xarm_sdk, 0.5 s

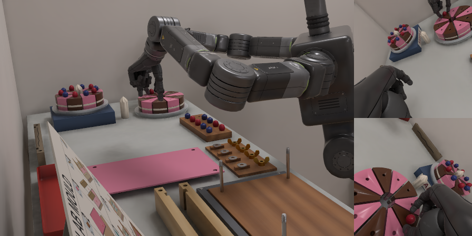R 666 -122 934, 0 0 -100, 41 91 0, 14, tips 15 26 124, 15 67 126, 6 43 73, -10 39 64, -21 38 59. L 516 258 1012, 0 0 -100, -87 49 0, 53, tips 15 -1 124, 15 -93 125, 6 -44 74, -10 -40 66, -21 -39 59. Base. Camera -24 1548 1337, 32 -90 -28, -95 -32 -7
right.set_servo_cartesian([665.9, -122.3, 934.1, -180.0, -0.1, 156.0])
right.set_gripper_position(123)
right.move_thumb(15.0, 26.5, 124.4)
right.move_index(15.1, 67.5, 125.6)
right.move_middle(6.2, 43.2, 73.5)
right.move_ring(-9.8, 39.2, 64.3)
right.move_little(-21.3, 38.4, 59.0)
left.set_servo_cartesian([515.6, 257.5, 1012.3, -179.8, 0.0, -119.6])
left.set_gripper_position(465)
left.move_thumb(15.5, -0.6, 124.4)
left.move_index(14.9, -92.8, 125.4)
left.move_middle(6.3, -43.6, 74.2)
left.move_ring(-9.9, -40.3, 65.9)
left.move_little(-21.5, -38.8, 59.4)
base.move(0.0, 0.0, 0.0)

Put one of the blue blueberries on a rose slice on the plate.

right.set_servo_cartesian([608.6, -68.7, 959.2, -180.0, -0.1, 156.0])
right.set_gripper_position(143)
right.move_thumb(15.0, 24.5, 124.4)
right.move_index(15.1, 67.9, 125.6)
right.move_middle(5.7, 43.2, 73.9)
right.move_ring(-9.8, 40.1, 65.6)
right.move_little(-20.9, 38.4, 59.3)
left.set_servo_cartesian([515.6, 257.7, 1012.3, -179.8, -0.1, -119.6])
left.set_gripper_position(468)
left.move_thumb(15.4, -0.1, 124.3)
left.move_index(14.9, -92.9, 125.4)
left.move_middle(6.3, -43.7, 73.7)
left.move_ring(-9.9, -40.2, 65.4)
left.move_little(-21.2, -38.8, 59.5)
base.move(-0.1, 0.0, 0.0)
